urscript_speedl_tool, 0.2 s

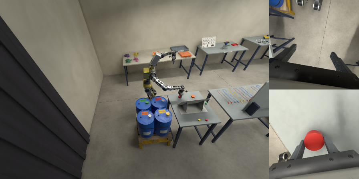R 693 1509 1434, 0 100 0, -2 0 -100, 58. L 665 1147 2039, 0 100 0, 4 0 100, 110. Base. Camera 1532, -6 66 75, 100 9 0

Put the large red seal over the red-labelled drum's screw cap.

speedl(in_tool([-0.015, 0.006, -0.170, 0.00, 0.00, 0.00]), a=5) # right
rq_move(151) # right
speedl(in_tool([0.000, 0.000, 0.000, 0.00, 0.00, 0.00]), a=5) # left
rq_move(0) # left
set_base([0.000, 0.000, 0.00])
